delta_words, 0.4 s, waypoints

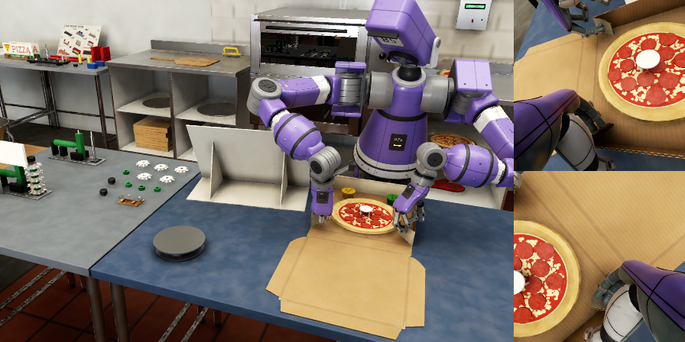R 220 682 1261, 8 56 83, -5 83 -55, 45, tips 15 17 124, 23 76 126, 6 77 126, -10 40 66. L 475 693 1177, 40 91 7, 89 -40 22, 45, tips 15 -17 124, 24 -77 125, 6 -77 125, -10 -40 66. Base. Camera 1570, 0 41 91, 100 -1 0

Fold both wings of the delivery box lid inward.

R left 13 away 22 ccw 1 close 1t500500500i500500500m500499500r500500501 L right 23 away 3 cw 9 open 1t500500500i500500500m500500501r501500500 B500500500
